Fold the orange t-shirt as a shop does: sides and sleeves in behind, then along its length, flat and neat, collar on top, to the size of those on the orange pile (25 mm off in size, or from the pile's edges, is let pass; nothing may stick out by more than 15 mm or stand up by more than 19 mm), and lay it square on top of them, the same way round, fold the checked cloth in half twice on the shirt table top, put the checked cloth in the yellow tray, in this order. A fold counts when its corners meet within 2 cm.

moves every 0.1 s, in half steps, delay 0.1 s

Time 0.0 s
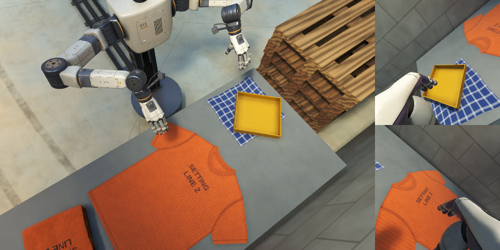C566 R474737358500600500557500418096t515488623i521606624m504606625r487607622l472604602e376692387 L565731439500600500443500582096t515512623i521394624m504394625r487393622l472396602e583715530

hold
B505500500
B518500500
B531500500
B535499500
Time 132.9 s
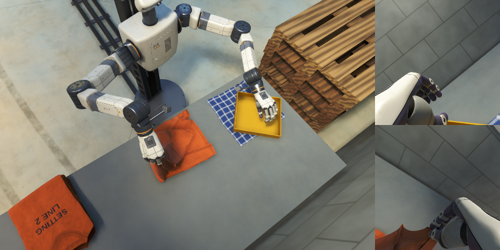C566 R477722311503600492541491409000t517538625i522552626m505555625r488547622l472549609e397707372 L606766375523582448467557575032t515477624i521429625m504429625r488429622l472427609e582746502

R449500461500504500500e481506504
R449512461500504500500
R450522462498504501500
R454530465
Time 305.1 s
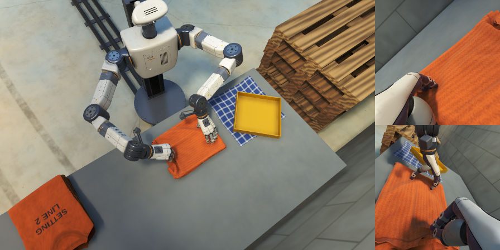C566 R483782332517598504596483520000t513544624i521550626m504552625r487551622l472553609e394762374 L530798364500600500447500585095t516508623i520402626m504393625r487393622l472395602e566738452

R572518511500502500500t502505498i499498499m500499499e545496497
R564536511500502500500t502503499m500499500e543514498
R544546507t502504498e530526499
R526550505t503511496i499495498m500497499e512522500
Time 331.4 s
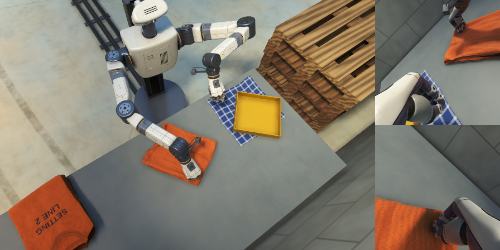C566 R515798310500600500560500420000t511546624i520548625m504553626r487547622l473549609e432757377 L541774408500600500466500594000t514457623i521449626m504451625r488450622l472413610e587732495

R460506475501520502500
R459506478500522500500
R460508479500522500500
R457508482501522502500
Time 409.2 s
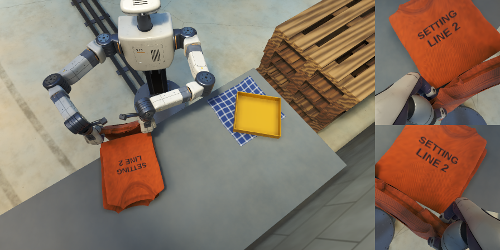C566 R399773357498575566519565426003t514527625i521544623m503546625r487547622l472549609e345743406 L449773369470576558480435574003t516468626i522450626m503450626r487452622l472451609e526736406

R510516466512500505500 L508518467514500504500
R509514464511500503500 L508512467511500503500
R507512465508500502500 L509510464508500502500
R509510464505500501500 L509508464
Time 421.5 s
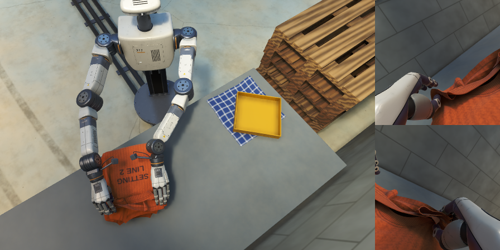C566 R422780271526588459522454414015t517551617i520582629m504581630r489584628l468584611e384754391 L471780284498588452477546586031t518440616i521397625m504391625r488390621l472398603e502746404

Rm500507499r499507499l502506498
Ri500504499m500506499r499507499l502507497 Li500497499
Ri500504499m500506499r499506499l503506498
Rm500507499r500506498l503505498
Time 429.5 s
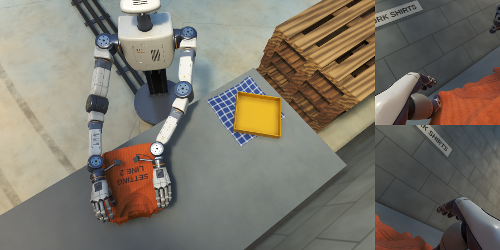C566 R424773264534560428515421441089t515496625i521600626m504602625r487603622l472600605e388767392 L474782279503574432480567572034t518440616i521392623m504391625r488390621l472394601e502753404

L504504491483500494500
L506504490483500494500
L504502491485500497500
L502502492487500498500
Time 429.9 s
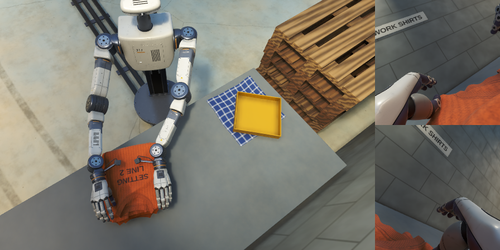C566 R424773264534560428515421441089t515496625i521600626m504602625r487603622l472600605e388767392 L475782276506565424482576563034t518440616i521392623m504391625r488390621l472394601e499756405

L503502494492500498500
L501500497494500497500
L502500499
hold
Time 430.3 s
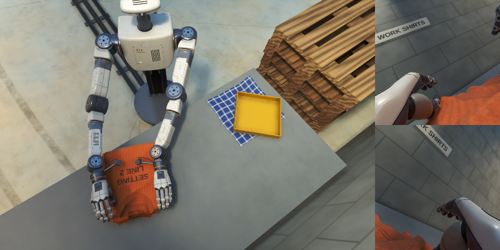C566 R424773264534560428515421441089t516496625i521600626m504602625r487603622l472600605e388767392 L475782275506560420484579559034t518440616i521392623m504391625r488390621l472394601e492759406

hold
hold
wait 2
L498500501
hold
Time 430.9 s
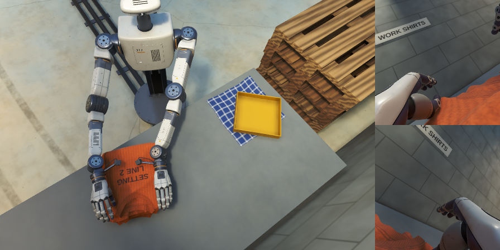C566 R424773264534560428515421441089t516496625i521600626m504602625r487603622l472600605e388767392 L476782275507560420484579558034t518440616i521392623m504391625r488390621l472394601e491760406

hold
hold
R500496500503500501500 L503492501503500501500t498526508i500519503m500524501r500523502l500515507
R501492502505500501500 L504478502505500501500t498549509i500524502
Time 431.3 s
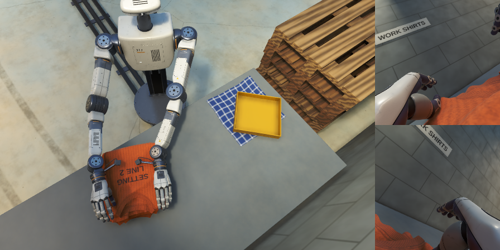C566 R424773264534560428515421441089t516496625i521600626m504602625r487603622l472600605e388767392 L475782275506560420484579559034t518440616i521392623m504391625r488390621l472395602e492760406

R501486502506500503500 L508464509508500502500m500521500l500513506e573474490
R501484502511500503500t500497500 L510454517513500502500t499533502r500508499l501507502e577472489
R498482504514498504500t500496500 L518446527515500503500t499520499e591464497
R497482506516500504500e475454496 L522444538518500503500l500501500e589454501
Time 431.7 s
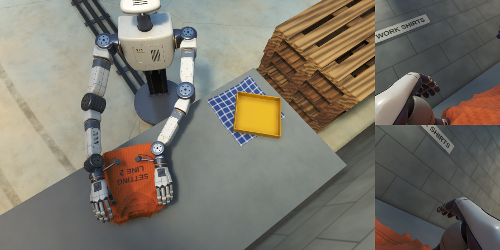C566 R424770264533565432516425436091t516495625i521600626m504602625r487603622l472600605e385763392 L477775278506566425482575564058t516488625i521416625m504415625r488414622l472411609e505755404

R493486509516500504500t500498500e477458497 L528454551520498502500t500502500l500501500
R493486509515500503500e483462499 L530460559519498500500t500497500
R493490509514500504500e488476500 L532468562518498499500t500495500
R495490508514500504500e493478500 L534472561518498499500t500497500
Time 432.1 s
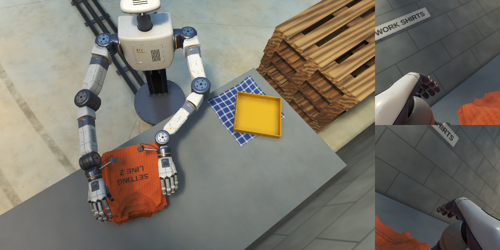C566 R422768266531573439519433428094t515492624i521600626m504602625r487603622l472600605e381755391 L483766289506575434480566572063t515493624i521416625m504416625r488415622l472413609e523746405

R496492509514500504500 L532476562518496499500
R494492510514500504500 L535476563518496499500
R493492511513500502500 L532474562518498499500
R492492510513500502500 L534474561518498499500
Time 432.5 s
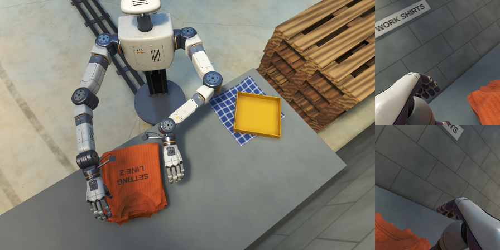C566 R421766268529579447520440422094t515492624i521600626m504602625r487603622l472600605e380750391 L489761302508582443479557579060t515491624i521416625m504416625r488415622l472413609e537740409

R495492508512500505500 L534474561518496499500
R498492508512500505500 L534476561518496499500e543468526
R498492508511500503500 L530478554516496500500e534468522
R495494508510500501500 L524482544514498501500
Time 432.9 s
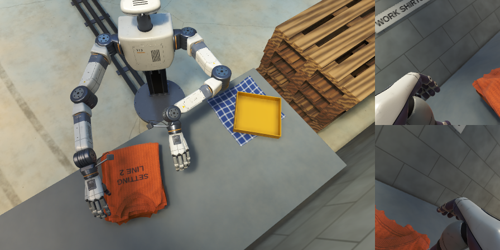C566 R420765270527584453521448418094t515492624i521600626m504602625r487603622l472600604e380747391 L496755315510588453478548585060t515491624i521416625m504416625r488415622l472413609e547735414

R496496505508500502500 L517486532510498501500
L513492522507498500500
L507496512
L505498504502500499500
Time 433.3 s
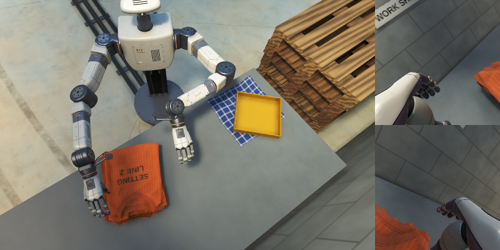C566 R420764271526587457522452415094t515492624i521600626m504602625r487603622l472600605e380745391 L499753322510591459477542588060t515491624i521416625m504416625r488415622l472413609e552732418

R498500501
L499500498
hold
hold
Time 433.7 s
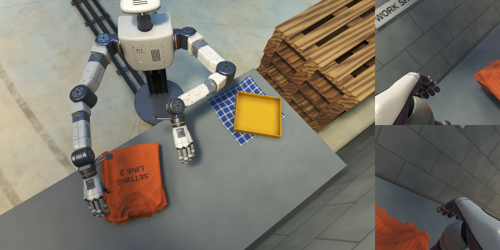C566 R420764272526587457522452415094t515492624i521600626m504602625r487603622l472600605e380745391 L500753322510591459477542588060t515491624i521416625m504416625r488415622l472413609e552731418

R496500500 B500500501
R489500502 B500500503
R484500500500502500500 B500500505
R480500502500504500500 B500500506
R477500504 B500500507
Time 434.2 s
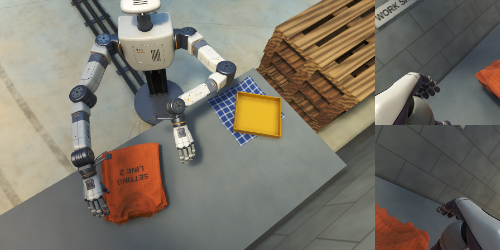C566 R419764271526587457522452415094t515492624i521600626m504602625r487603622l472600605e379745391 L501753322511591459476542588060t515491624i521416625m504416625r488415622l472413609e553731419

R471500506500504500500 B500500508
R465500504500504500500 B500500510
R461500505500506500500 B500500512
R457500507 B500500513
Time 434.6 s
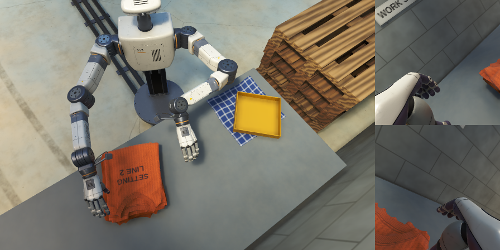C566 R419764271526587457522452415094t515492624i521600626m504602625r487603622l472600604e377745390 L505753324511591459474542587060t515491624i521416625m504416625r488415622l472413609e555731421

R454500509500506500500 B500500514
R450500509500506500500 B500500515
R445500509500508500500 B500500516
R441500510502508499500 B500500517
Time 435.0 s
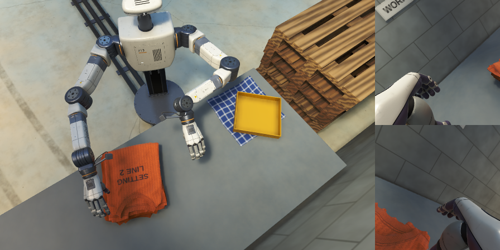C566 R419764271526587457522452415094t515492624i521600626m504602625r487603622l472600605e374746389 L513753326513591460471542586060t515491624i521416625m504416625r488415622l472413609e558731426

R438500509502508499500 B500500518
R434500511500508500500e453496519 Le500500500 B500500520
R434500511500508500500e451494520 B500500521
R430500511500508500500 B500500521
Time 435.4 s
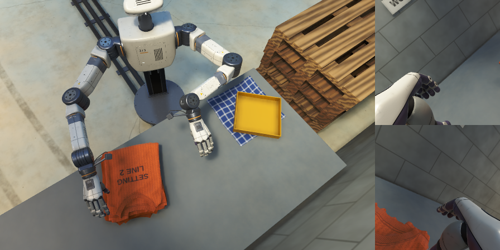C566 R419764271526587458522452415094t515492624i521600626m504602625r487603622l472600604e370746388 L522753330515591461466542584060t515491624i521416625m504416625r488415622l472413609e562731432

R428500512500508500500 B500500521
R422502514500510500500 B500500522
R422500514500510500500 B500500523
R419500513500510500500 B500500524
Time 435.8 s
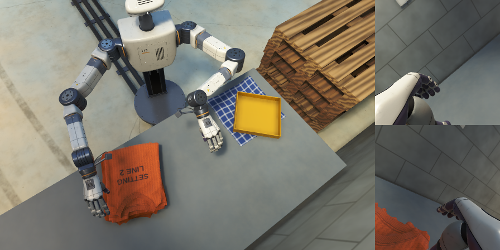C566 R419764272526587457522452415094t515492624i521600626m504602625r487603622l472600605e367746387 L533753335518591462461542582060t515491624i521416625m504416625r488415622l472413609e566731439

R419500513500510500500 B500500524
R419500513500510500500 B500500525
R418500514500510500500e449494528 Le500502500 B500500525
R418500514500512500500 B500500525
